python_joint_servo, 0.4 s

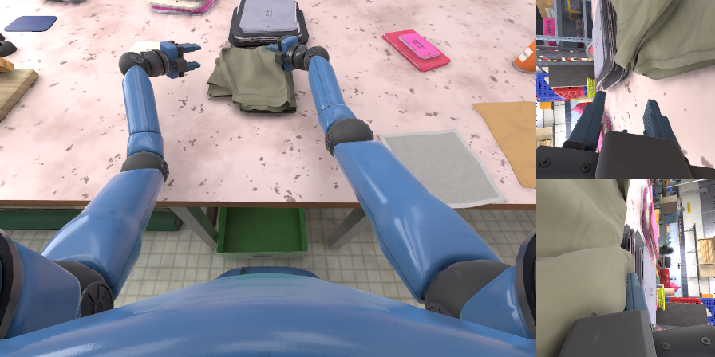R joints -6 62 32 58 -39 -151, 899 -9 86, 74 61 -28, 22 18 96, 7. L joints 15 50 59 55 -62 -149, 847 252 94, 78 -54 -32, -22 25 -94, 47. Torso joints 385. Base. Head 0 60. Camera 97 0 545, 50 0 -87, 0 -100 0
right.servo_j([-0.107, 1.083, 0.561, 1.006, -0.677, -2.639])
right.gripper.move(0.007)
left.servo_j([0.259, 0.876, 1.033, 0.961, -1.082, -2.607])
left.gripper.move(0.047)
torso.move(0.385)
base.move(0.000, 0.000, 0.000)
head.move(0.000, 1.050)

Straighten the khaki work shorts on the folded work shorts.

right.servo_j([-0.108, 1.084, 0.558, 1.007, -0.676, -2.640])
right.gripper.move(0.000)
left.servo_j([0.201, 0.872, 1.149, 0.707, -1.092, -2.566])
left.gripper.move(0.034)
head.move(-0.002, 1.050)
